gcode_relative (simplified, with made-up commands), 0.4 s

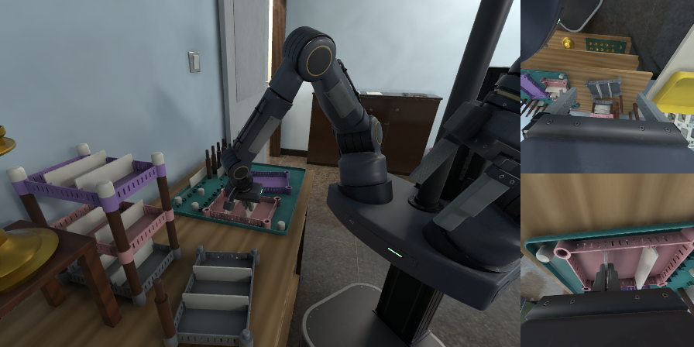R 382 -326 812, -32 -30 -90, 69 -72 0, 3. L 337 157 1104, 29 -29 -91, 71 70 0, 110. Base. Camera 683 299 1273, -43 -79 -43, -88 48 0

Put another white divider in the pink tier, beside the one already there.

T1 G91 G1 X0.1 Y-0.1 Z-8.8 A0.0 B0.0 C0.0 S0.0
T2 G91 G1 X-0.1 Y0.3 Z0.0
